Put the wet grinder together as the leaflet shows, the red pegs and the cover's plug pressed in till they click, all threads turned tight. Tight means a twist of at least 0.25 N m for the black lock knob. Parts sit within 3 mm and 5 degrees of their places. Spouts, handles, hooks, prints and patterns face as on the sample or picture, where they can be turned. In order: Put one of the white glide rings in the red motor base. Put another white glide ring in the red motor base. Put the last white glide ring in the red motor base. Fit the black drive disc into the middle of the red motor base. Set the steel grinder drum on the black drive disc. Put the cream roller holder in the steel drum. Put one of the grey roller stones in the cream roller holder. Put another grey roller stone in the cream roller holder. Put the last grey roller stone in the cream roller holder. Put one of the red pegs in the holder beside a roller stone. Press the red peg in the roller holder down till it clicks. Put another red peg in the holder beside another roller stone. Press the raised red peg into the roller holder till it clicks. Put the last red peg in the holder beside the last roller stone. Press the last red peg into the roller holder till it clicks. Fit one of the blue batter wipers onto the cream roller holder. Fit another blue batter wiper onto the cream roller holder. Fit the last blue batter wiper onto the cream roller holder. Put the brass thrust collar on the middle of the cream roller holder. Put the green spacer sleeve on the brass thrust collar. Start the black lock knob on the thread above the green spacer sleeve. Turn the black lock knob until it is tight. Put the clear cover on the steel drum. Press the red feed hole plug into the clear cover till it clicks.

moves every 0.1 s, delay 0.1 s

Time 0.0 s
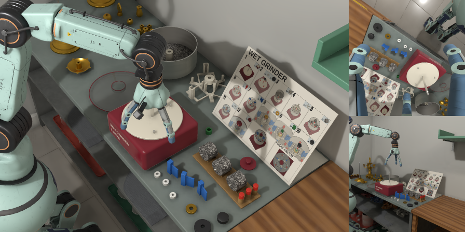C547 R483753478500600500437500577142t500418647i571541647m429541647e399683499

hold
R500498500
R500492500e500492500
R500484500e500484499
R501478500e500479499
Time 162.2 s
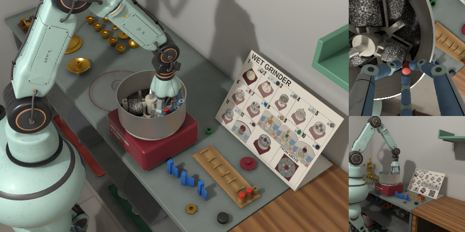C547 R492787524502600499558498419019t500480646i515507645m485507645e435660504

R500488500501500502500i501501501
R500493500m499500501
Rm499501501
hold
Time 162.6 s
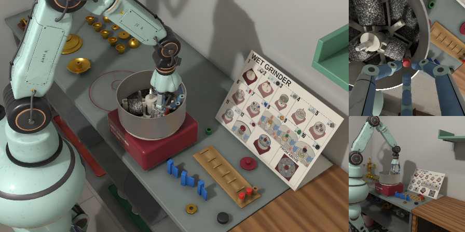C547 R492782524500600499559499419022t500481646i517509646m484509646e432659502

hold
Rt500505500i496498500m504498500
hold
Rt500505500i496498500m504498500
Rt500505500i496498500m504498500
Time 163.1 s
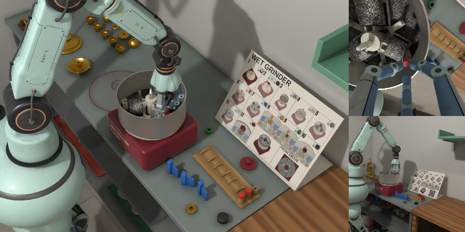C547 R492782524500600499559499419015t500485646i514508647m486508647e432659502

Rt500505500i496498500m504498500
Rt500505500i496497500m504497500
Rt500505500i495497500m504497500
Rt500505500i495497500m504497500
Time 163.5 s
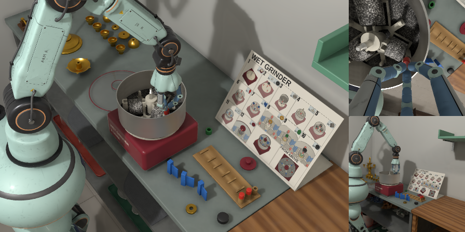C547 R492782524500600499559499419004t500491647i509505647m490505647e432659502

Rt500504500i495497500m505498500
Rt500502499i497498499m503499499
Rt500505497i493496496m506496496
Rt500506497m506496496
R500503500
R500508500
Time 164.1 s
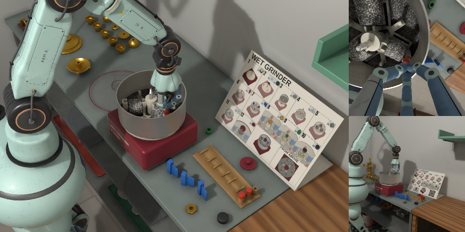C547 R492782524500600499559499419000t500493647i506504647m493504647e432659502

R500512500
R500515500
R500517500
R499519500
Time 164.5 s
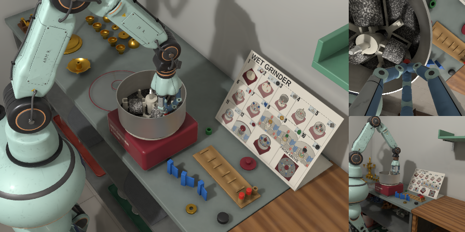C547 R492786524500600499559499419000t500493647i506504647m493504647e435660503

R499521500500500501500t500509496i491495495m509495496
Rt500510496i490494495m510495496
Rt500511495i488493494m511494495
Rm512493494
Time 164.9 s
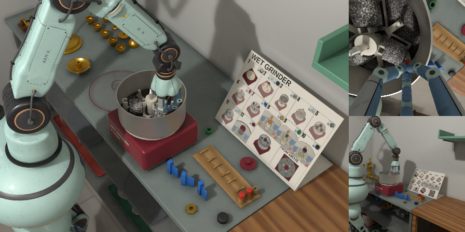C547 R492786524501600500559500419000t500493647i506504646m494503645e436660504

Rt500512494i486492493m513493493
R499516500t500513493i485491491m514492492
R499507500t500514493i484490491m515492492
R499499499t500514492i483490490m516491491
R499492500t500515492i482489489m517490490
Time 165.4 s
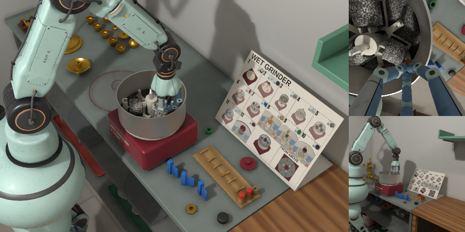C547 R492786524500600500559500419000t500493647i505504646m494503646e435660503

R499490500
Rt500516491i481489487m518490488
Ri481488486m519489487
Rt500517490i480488485m520489486
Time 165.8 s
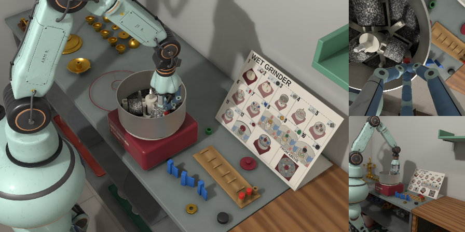C547 R492783524500600500559500419000t500494647i505503647m494503647e433659503

R500500500t500518490i479487484m521488485
R501495499500501500500t500515491i481489486m518490487
R503487497500503500500t500504495i493496493m507496493
R512485489500505500500t500491499i506503499m494504499
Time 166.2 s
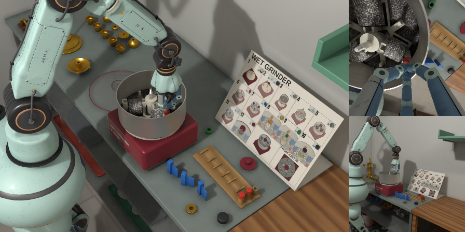C547 R492782524500600500558500418000t500494647i505503647m494503646e433659502

R524489478500506500500t500487500i512507500m489507501
R534495470500508500500i510506501
R539501466500509500500m493504501
R539509466500509500500
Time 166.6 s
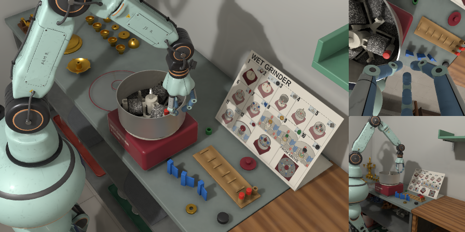C547 R504778513500600500548500413020t500481647i515509646m485509647e435659499

R537517468499508500500
R535524470499508499500
R533529471499509499500
R532532472500509499500
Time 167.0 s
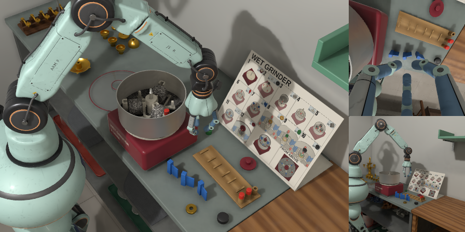C547 R520786499500600500537500407023t500480647i517510647m483510646e449667495

R532532472500508499500
R532532472500508499500
R532532473499508499500
R533532472499508499500
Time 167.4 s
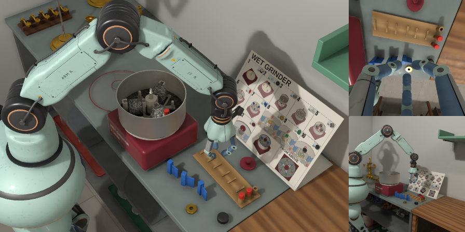C547 R533800486500600500524500403023t500480647i517510647m483510646e464680490

R532532472500508499500
R531531473500508499500
R529529475500508499500
R522524482500506499500
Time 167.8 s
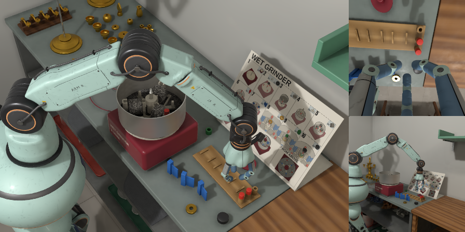C547 R547813474499600500512500401023t500480647i517510647m483510646e476696483

R512519490
R505512496499501499500
R501505499
hold
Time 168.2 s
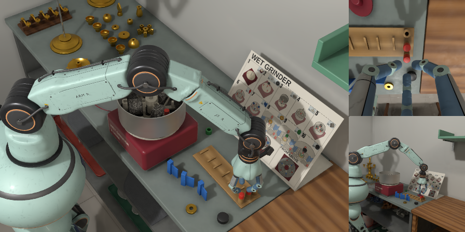C547 R552821470500600500508500400023t500480647i517510647m483510646e481706480

hold
hold
R500509501
R501517501
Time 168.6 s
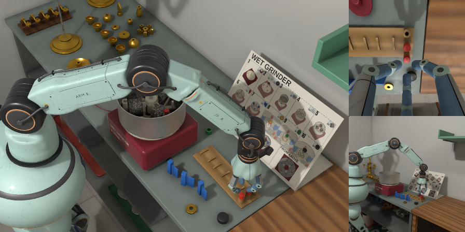C547 R552821470500600500508500400023t500480647i517510647m483510646e481706480

R501519500
R500517500
R500515500
R500513500
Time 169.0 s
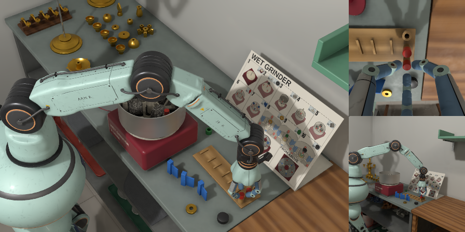C547 R552829470500600500508500400023t500480647i517510647m483510646e483711480

R500508500
hold
hold
hold
Rt500505500i496498500m504498500
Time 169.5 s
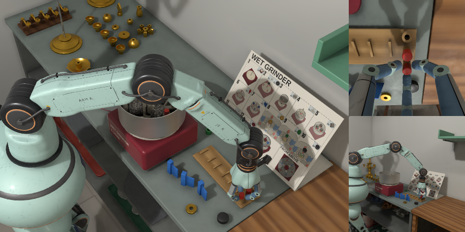C547 R552832470500600500508500400023t500480647i517510647m483510646e484714480

hold
Rt500505500i496498500m504498500
Rt500505500i496497500m504497500
Rt500503498i497498498m503498498
Rt500508495i489493493m511494493
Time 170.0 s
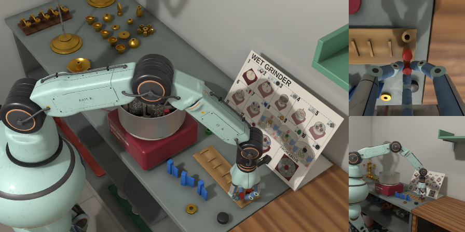C547 R552832470500600500508500400015t500485647i513508647m486508647e484713480

Rt500514492i482489488m518490488
Rt500516492i480489488m519489488
Ri481489488
Rt500515492
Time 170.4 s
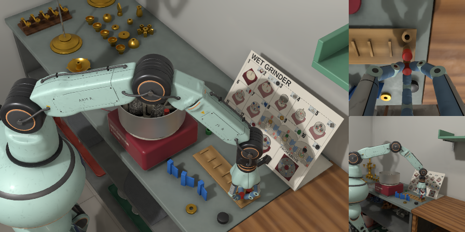C547 R552832470500600500508500400012t500487646i512507646m488507645e484714480

hold
hold
R500491500
R500481500
R500473501500499500500
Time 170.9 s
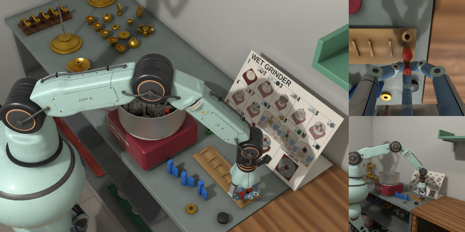C547 R552830470500600500508500400012t500487646i512507646m488507645e484713480

R497469503500498501500
R489467515500496501500
R481466527500495500500
R476467534500494500500
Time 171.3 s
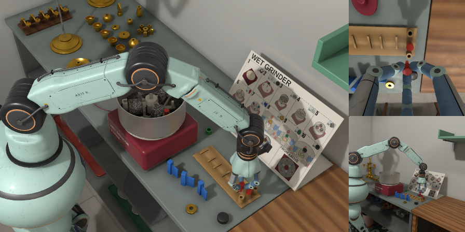C547 R550817473500600500511500401012t500487646i512507646m488507645e480702482

R475468535500494500500
R475468535501494501500
R475469535501494501500
R475469535500494501500
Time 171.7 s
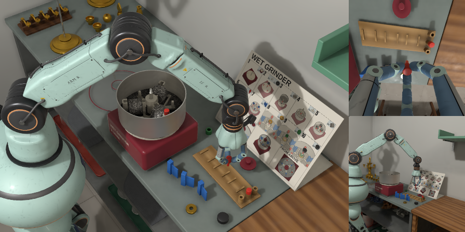C547 R540803488501600500520500402012t500487646i512507646m488507645e470686490

R475468535500494501500
R475468535500494501500
R475469534500494501500
R475469535500494500500
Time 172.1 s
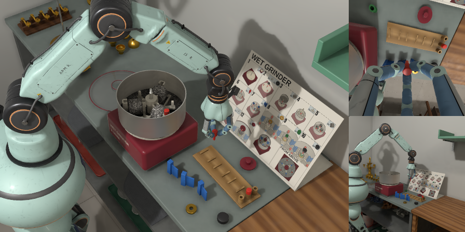C547 R529789504500600500529499404012t500487646i512507646m488507645e458674497

R476469535501494500500
R475470536501494501500
R473473537500494501500
R472479539500494501500
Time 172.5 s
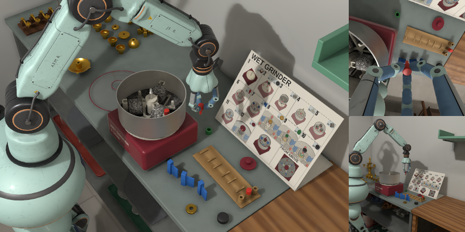C547 R518775520501600500538500408012t500487646i512507646m488507645e445665502

R471485541500494501500
R471494541500493500500
R471500542501493500500
R470508542501493501500
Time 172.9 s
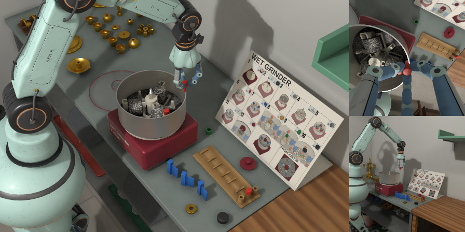C547 R505768538501600499547499412012t500487646i512507646m488507645e436661506

R471514541501494501500
R474518538501495500500
R479518532500495500500
R484514522500496501500
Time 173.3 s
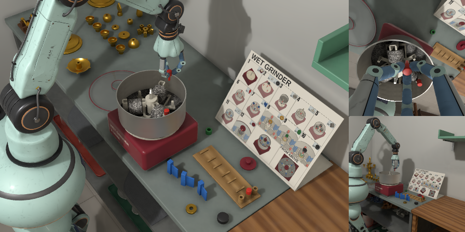C547 R493774556501600500555499417012t500487646i512507646m488507645e433662513

R491508513501498500500
R496504506501499500500
hold
R500500500
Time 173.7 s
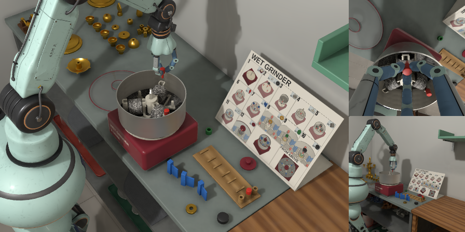C547 R488778563501600500558499419012t500487646i512507646m488507645e433663517

hold
R500501500t500517491i477488485m521488487
R499507500501500500500t500519489i475486482m523486484
R498513500502500499500
R499514500
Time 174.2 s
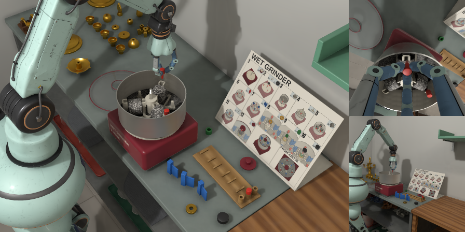C547 R488779563500600501559500419011t500487646i512507646m488507646e434664517

R500511501
R500509501499500501500
R500507502497500502500
R501508502496500502500
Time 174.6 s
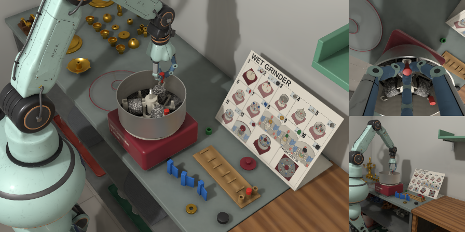C547 R487784563501600501558501419011t500487646i512507646m488507645e435665519

R501509502497500501500
R500511500
R500512500
R500512500m525486483
